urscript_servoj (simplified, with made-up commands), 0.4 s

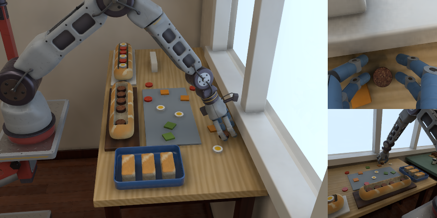R joints 1 46 97 -20 9 115, 982 -23 28, 47 -6 -88, -13 -99 0, 47, tips 18 -32 146, 18 31 146, -18 31 147, -18 -31 147. Torso joints 427. Base. Camera 651 -1032 779, 8 84 -54, 100 -9 0
servoj([0.0133, 0.7956, 1.6986, -0.3459, 0.1626, 2.0123])
rq_move(160)
set_thumb([0.018, -0.032, 0.146])
set_index([0.018, 0.031, 0.146])
set_middle([-0.018, 0.031, 0.147])
set_ring([-0.018, -0.031, 0.147])
set_torso([0.427])
set_base([0.000, 0.000, 0.0000])

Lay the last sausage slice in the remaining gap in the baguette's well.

servoj([0.0150, 0.7985, 1.6962, -0.3215, 0.1602, 1.9889])
rq_move(173)
set_thumb([0.018, -0.027, 0.146])
set_index([0.018, 0.026, 0.146])
set_middle([-0.018, 0.026, 0.147])
set_ring([-0.018, -0.026, 0.147])
